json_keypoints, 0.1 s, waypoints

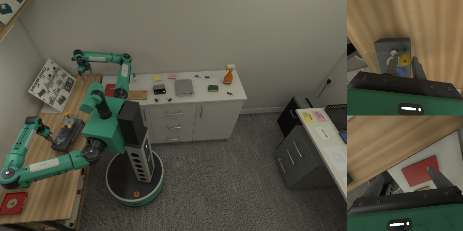R 457 -463 214, 1 0 -100, -8 -100 0, 110. L 482 145 140, 0 0 -100, 98 -20 0, 34. Base. Camera -552 720 1406, 13 -60 -79, -98 -20 0
{"right": {"points": [456.6, -463.1, 334.1, 462.2, -398.1, 214.3, 452.2, -527.7, 214.0]}, "left": {"points": [481.7, 145.1, 260.4, 508.3, 140.1, 140.4, 455.9, 150.9, 140.3]}, "base": [0.0, 0.0, 0.000]}

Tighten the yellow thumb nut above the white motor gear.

{"right": {"points": [456.3, -462.5, 334.6, 461.9, -397.4, 214.7, 452.0, -527.1, 214.4]}, "left": {"points": [481.9, 145.7, 259.8, 508.6, 140.4, 139.9, 456.3, 151.7, 139.7]}, "base": [0.4, 0.8, -0.001]}
